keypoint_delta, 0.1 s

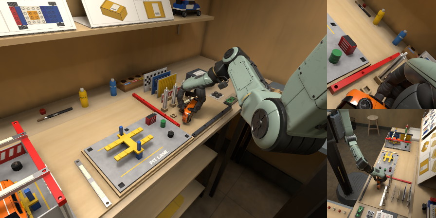R 145 432 643, 0 100 0, -90 0 43, 33, tips 19 29 148, 31 81 150, 8 81 149, -13 48 75. Base. Camera 1292, 5 57 82, 100 -8 0

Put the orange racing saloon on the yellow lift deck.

R500494500486499506513499494t503528492i498484496m500486496r500500497 B500500500
